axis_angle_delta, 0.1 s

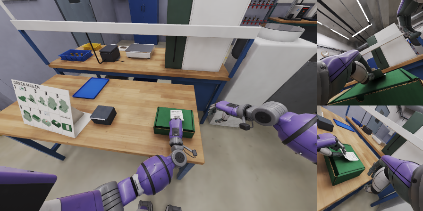R 464 -239 173, 14 10 -98, 81 56 17, 31, tips 15 24 124, 21 70 125, 4 70 125, -12 70 121. L 465 -56 115, 85 -4 -53, -53 -18 -83, 0, tips 17 -42 122, 17 -51 124, 6 -45 63, -10 -44 56. Base. Head 7 47. Camera 93 10 626, 67 9 -73, 13 -99 0

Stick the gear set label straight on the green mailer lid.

right position: 0.0 0.0 0.0; gripper: 3.2; thumb: 0.0 0.0 0.0; index: 0.0 0.0 0.0; middle: 0.0 0.0 0.0; ring: 0.0 0.0 0.0
left position: -0.3 0.0 -0.7; rotation: -0.16 0.58 0.80 0.1; thumb: 0.6 -1.5 -0.7; index: 0.2 1.4 -0.7; middle: 0.0 0.0 0.0; ring: 0.0 0.0 0.0
base: 0.0 0.0 0.0
head: -0.1 0.0
